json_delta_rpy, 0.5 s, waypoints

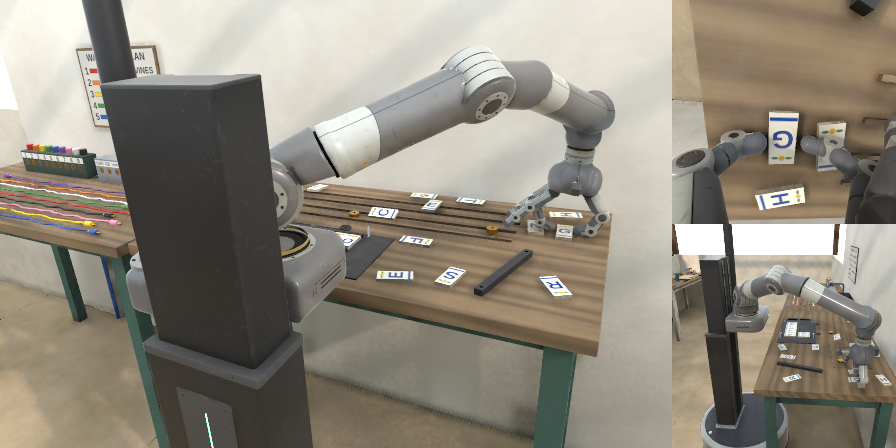R 625 -426 866, 0 7 -100, -6 100 7, 41, tips 0 -33 158, 30 124 157, 0 31 161, -30 125 157. Base. Camera -602 -505 1382, 80 46 -38, 47 -88 -6

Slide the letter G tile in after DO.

{"arm": {"position": {"x": -0.6, "y": 0.6, "z": -1.6}, "rotation": {"roll": 0.0, "pitch": -0.1, "yaw": 0.0}, "grip": 0.20, "thumb": {"thumb_x": 0.0, "thumb_y": 5.1, "thumb_z": -0.5}, "index": {"index_x": 0.0, "index_y": 0.1, "index_z": -0.1}, "middle": {"middle_x": 0.0, "middle_y": -6.0, "middle_z": -1.0}, "ring": {"ring_x": 0.0, "ring_y": -0.7, "ring_z": 0.3}}, "base": {"forward": -0.1, "left": 0.0, "turn_left": 0.0}}
